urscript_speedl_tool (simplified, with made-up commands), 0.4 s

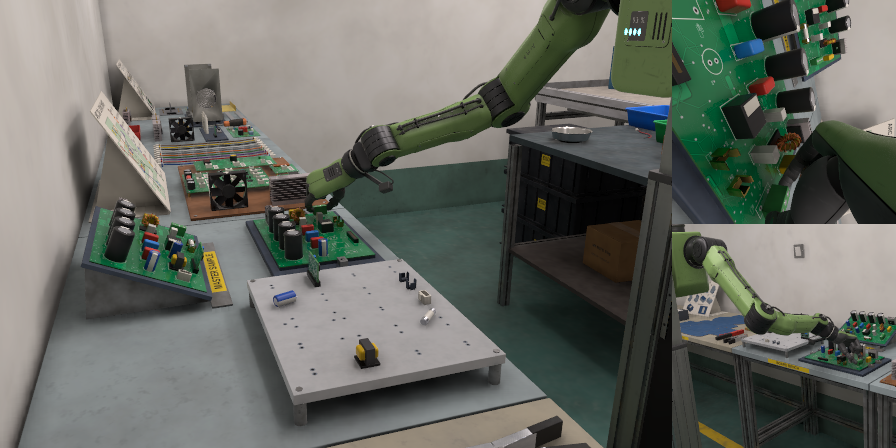R -45 416 1317, -19 75 63, -95 2 -31, 15, tips 15 25 124, 15 65 125, 7 45 63, -10 43 56. Base. Camera 414, -1 33 94, 100 2 0

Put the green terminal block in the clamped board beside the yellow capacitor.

speedl(in_tool([0.006, -0.001, 0.006, 0.00, 0.01, 0.00]), a=5)
rq_move(254)
set_thumb([0.000, 0.000, 0.000])
set_index([0.000, 0.000, 0.000])
set_middle([0.000, 0.000, 0.000])
set_ring([0.000, 0.000, 0.000])
set_base([0.000, 0.000, 0.000])
